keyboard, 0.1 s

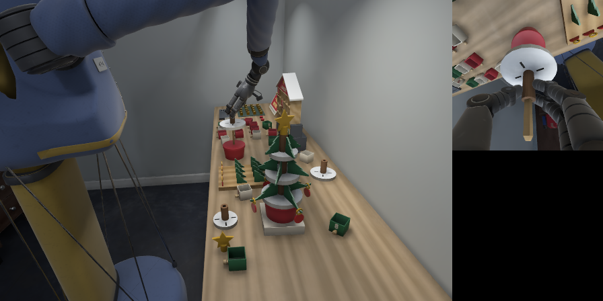R 11 367 1203, -48 84 25, -49 -2 -87, 15, tips 0 -20 176, 15 18 178, -15 19 178. Base. Camera 611, -3 43 90, 100 6 0

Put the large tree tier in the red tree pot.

> f22 x15
